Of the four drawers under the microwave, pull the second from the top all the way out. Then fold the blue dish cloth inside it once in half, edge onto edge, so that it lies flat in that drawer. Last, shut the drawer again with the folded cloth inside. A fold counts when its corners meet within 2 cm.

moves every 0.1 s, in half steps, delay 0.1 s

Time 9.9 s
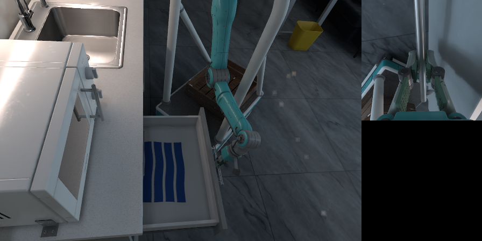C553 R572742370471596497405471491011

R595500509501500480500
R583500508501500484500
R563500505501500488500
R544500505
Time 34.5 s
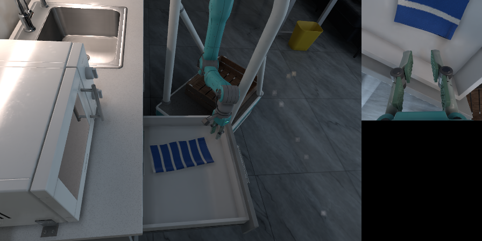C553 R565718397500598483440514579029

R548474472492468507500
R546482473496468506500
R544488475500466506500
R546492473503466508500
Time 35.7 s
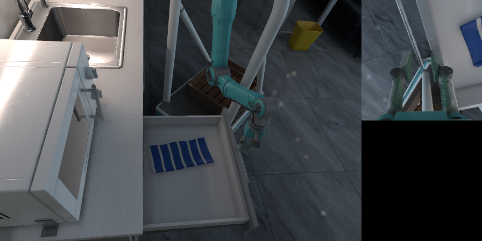C553 R596713378496598483401499514029

R540504477505468508500
R529520482509476507500
R517540489513486507500
R506554496517494507500
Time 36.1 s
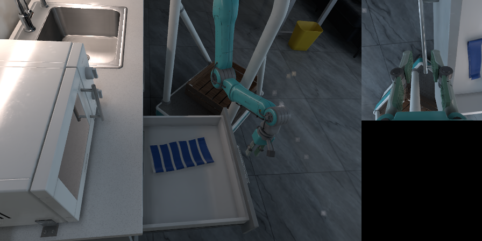C553 R603717373493599488401493493029

R496562500517498507500
R490558501510500505500
R490552503504500506500
R490548503502500506500
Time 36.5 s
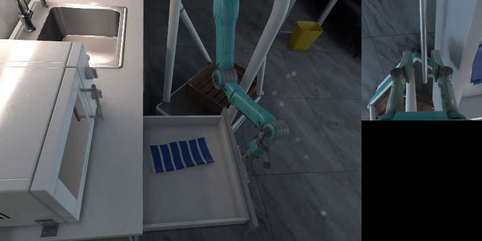C553 R603730372489599498401488490029

R492546501500500504500
R492540501498500504500
R492532503498500504500
R496516502
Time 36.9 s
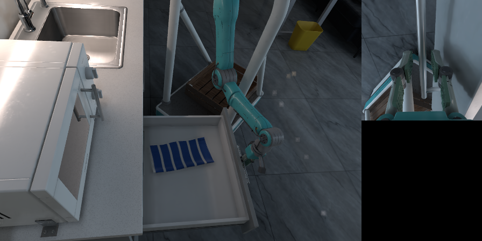C553 R601741372485599499402485490029

hold
R500498500
R500498500500500500471
hold
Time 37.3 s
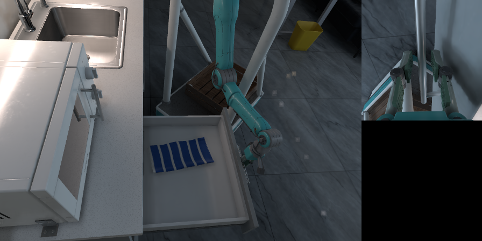C553 R600743372484599499402484490029

R500496502
hold
hold
hold
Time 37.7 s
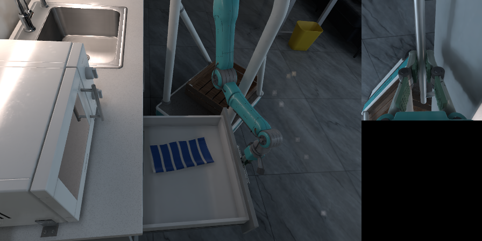C553 R600742372484599499402484490011

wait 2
R484496501
R466496499
R446496496498500502500
R433496495498500506500
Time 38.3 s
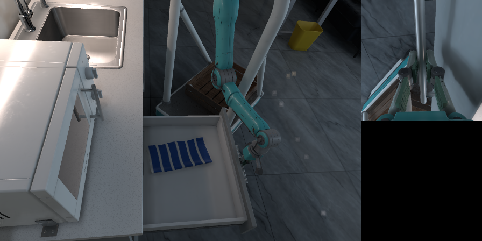C553 R598742372484599499402484490011

R413496494497500512500
R399496491497500518500
R393496492497500520500
R393496492497500520500
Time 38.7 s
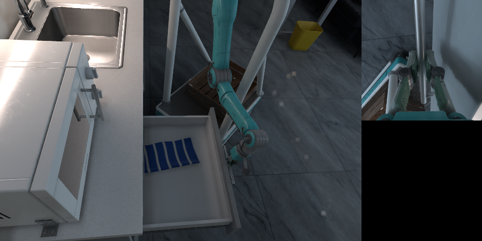C553 R580742370477597498403477490011

R393496492498500522500
R393496492498500522500
R395496492497500520500
R395496492497500520500
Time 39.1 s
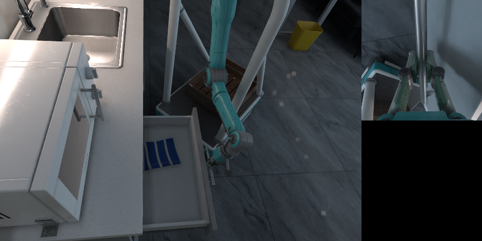C553 R559742368466594496407465491011

R395496492497500520500
R395496492497500520500
R397496492497500520500
R397494492497500520500
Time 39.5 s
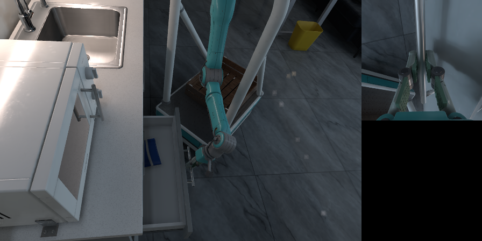C553 R533742366451587495413451491011

R397494492497500520500
R395494492497500520500
R397494492497500520500
R401494491497500520500
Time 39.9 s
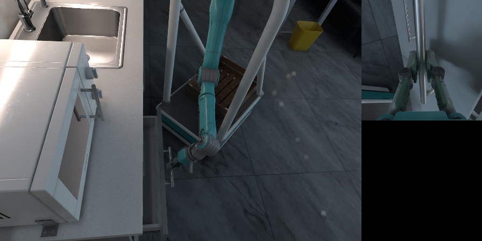C553 R510742363440580494421439492011

R417494494497500518500
R437494495499500514500
R456494497
R466494499
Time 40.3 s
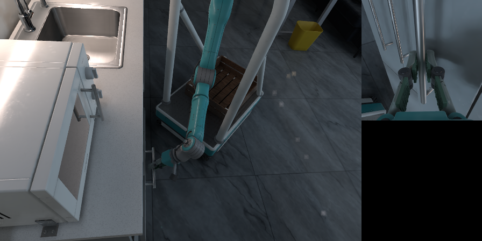C553 R492742361431572493428430493011

R470494498
R470494498
R472494498
R476494500
